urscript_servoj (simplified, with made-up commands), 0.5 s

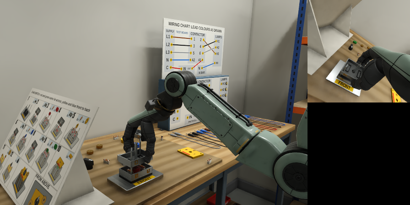R joints -28 7 115 0 -85 9, 529 270 95, -4 8 -100, 93 36 0, 55, tips 19 19 149, 31 93 150, 8 93 149, -13 52 67. Torso joints 707. Base. Camera -166 519 399, 90 -38 -19, -39 -92 2
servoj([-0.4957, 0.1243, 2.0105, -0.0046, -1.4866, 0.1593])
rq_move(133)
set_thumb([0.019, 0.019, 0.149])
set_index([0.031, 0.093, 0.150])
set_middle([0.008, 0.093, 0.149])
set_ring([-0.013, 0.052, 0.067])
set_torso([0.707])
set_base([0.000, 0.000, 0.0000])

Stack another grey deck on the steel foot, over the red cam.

servoj([-0.4953, 0.0974, 1.9711, -0.0047, -1.4170, 0.1600])
rq_move(128)
set_thumb([0.019, 0.018, 0.149])
set_index([0.030, 0.094, 0.150])
set_middle([0.008, 0.095, 0.150])
